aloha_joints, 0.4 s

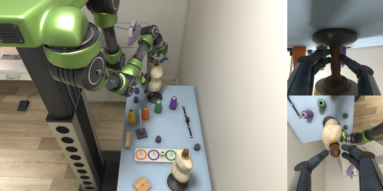R joints -70 34 74 -28 -85 -105, 331 376 1119, -10 25 -96, -99 5 11, 32, tips 0 -25 145, 12 24 147, -12 24 147. L joints 78 2 43 82 -75 114, 324 380 830, 59 -67 -45, 78 62 11, 19, tips 0 19 145, 12 -19 145, -12 -15 146. Torso joints 823. Base. Camera 281 -705 1977, -2 68 -74, 100 3 0
[1.361, 0.040, 0.749, 1.434, -1.313, 1.984, 0.15, 0.000, 0.019, 0.145, 0.012, -0.019, 0.145, -0.012, -0.015, 0.146, -1.216, 0.591, 1.290, -0.494, -1.486, -1.830, 0.25, 0.000, -0.025, 0.145, 0.012, 0.024, 0.147, -0.012, 0.024, 0.147, 0.823, 0.000, 0.000, 0.000]

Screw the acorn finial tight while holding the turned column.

[1.363, 0.040, 0.748, 1.435, -1.316, 1.981, 0.03, 0.000, -0.006, 0.133, 0.012, 0.003, 0.136, -0.012, 0.002, 0.138, -1.109, 0.606, 1.262, 0.023, -1.226, -2.744, 0.05, 0.000, -0.017, 0.145, 0.012, 0.016, 0.147, -0.012, 0.016, 0.147, 0.823, 0.000, 0.000, 0.000]
